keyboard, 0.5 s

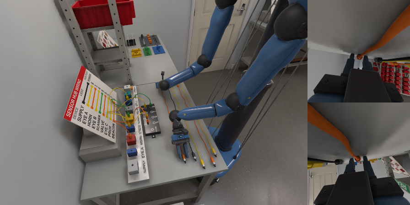R -2 794 1005, -14 57 81, -99 0 -17, 28. L 110 796 360, 14 57 -81, 99 0 17, 28. Base. Camera 814, -5 71 70, 100 7 0

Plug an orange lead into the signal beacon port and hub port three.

R> f2 x28 L> f1 x28
